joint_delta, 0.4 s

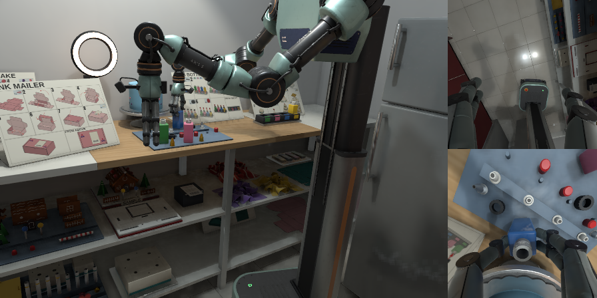R joints 9 48 72 47 -86 -69, 439 -571 98, 0 -1 -100, 57 82 0, 37, tips 0 -27 145, 12 27 146, -12 27 146. L joints 38 -6 78 -5 -115 91, 589 194 220, 0 0 -100, 0 -100 0, 126, tips 0 75 145, 12 -74 147, -12 -74 147. Torso joints 891. Base. Camera 606 1048 466, -23 -92 -32, -97 23 6

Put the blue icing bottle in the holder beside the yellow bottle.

R477546586548456678484t500526490i500479494m500479493 L500501500501500500500 B500500500
